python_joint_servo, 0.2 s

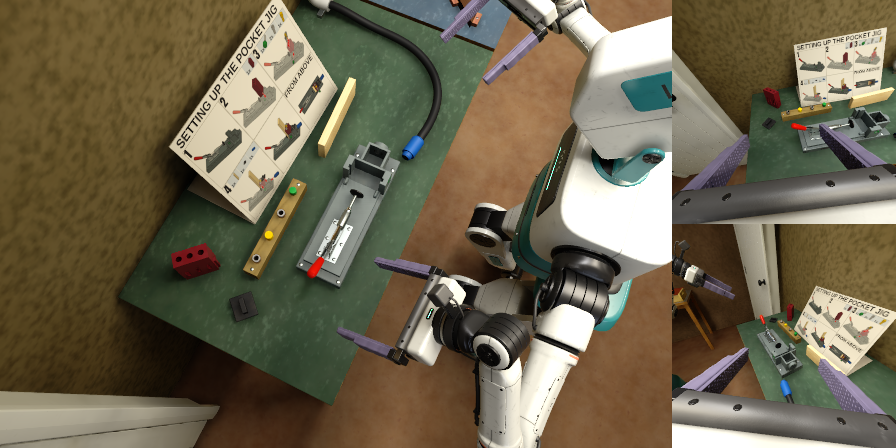R joints 50 48 2 131 -79 90 18, 387 -144 1120, 43 77 -48, 81 -56 -17, 128. L joints 0 77 57 134 -90 98 30, 386 390 1110, 77 -5 -63, -8 -100 -2, 128. Torso joints 271. Base. Camera 360 568 2015, 13 -29 -95, -91 -40 0
right.servo_j([0.876, 0.835, 0.036, 2.291, -1.379, 1.572, 0.321])
right.gripper.move(0.128)
left.servo_j([-0.007, 1.351, 1.000, 2.334, -1.564, 1.711, 0.520])
left.gripper.move(0.128)
torso.move(0.271)
base.move(0.000, 0.000, 0.000)

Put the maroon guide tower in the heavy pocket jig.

right.servo_j([0.877, 0.835, 0.036, 2.292, -1.379, 1.572, 0.322])
left.servo_j([-0.036, 1.446, 0.911, 2.266, -1.622, 1.593, 0.547])
